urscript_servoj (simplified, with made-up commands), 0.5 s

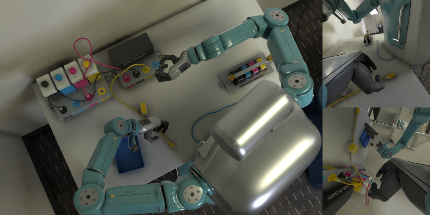R joints 71 38 -64 127 -126 41 132, 482 18 203, 79 39 -47, -41 91 5, 11, tips 18 28 107, 18 65 108, 6 43 74. L joints 107 59 -123 118 -44 54 132, 291 171 64, -54 -3 -84, -2 100 -2, 11, tips 18 -29 106, 17 -65 108, 6 -44 74. Torso joints 256. Base. Camera 184 260 1407, 14 -12 -98, -67 -74 0
right: servoj([1.2353, 0.6717, -1.1176, 2.2114, -2.1942, 0.7225, 2.2980])
right: rq_move(226)
right: set_thumb([0.018, 0.028, 0.107])
right: set_index([0.018, 0.065, 0.108])
right: set_middle([0.006, 0.043, 0.074])
left: servoj([1.8739, 1.0238, -2.1516, 2.0644, -0.7601, 0.9371, 2.3054])
left: rq_move(227)
left: set_thumb([0.018, -0.029, 0.106])
left: set_index([0.017, -0.065, 0.108])
left: set_middle([0.006, -0.044, 0.074])
set_torso([0.256])
set_base([0.000, 0.000, 0.0000])

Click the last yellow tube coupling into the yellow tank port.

right: servoj([1.2312, 0.6725, -1.1198, 2.2088, -2.1961, 0.7164, 2.2939])
right: rq_move(225)
right: set_thumb([0.017, 0.028, 0.106])
right: set_index([0.017, 0.065, 0.108])
left: servoj([1.7661, 0.9444, -2.1714, 2.0105, -0.7803, 0.8647, 2.2941])
left: set_thumb([0.017, -0.028, 0.106])
left: set_index([0.018, -0.065, 0.107])
set_torso([0.258])
